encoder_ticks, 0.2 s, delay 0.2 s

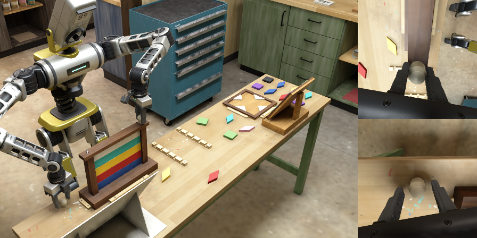R joints 85 65 -124 108 -106 54 -143, 357 -323 29, 0 0 -100, -20 98 0, 50. L joints 111 25 -106 100 108 -80 149, 425 71 276, 0 1 -100, -98 19 0, 29. Torso joints 458. Base. Camera 1479 -854 1225, -55 61 -56, 74 67 1
3018,2787,636,3277,841,2668,423,50,3314,2334,836,3182,3275,1133,3745,29,458,0,0,2048

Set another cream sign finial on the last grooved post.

2996,2774,634,3258,831,2645,428,50,3314,2334,836,3182,3275,1133,3745,21,458,0,0,2048
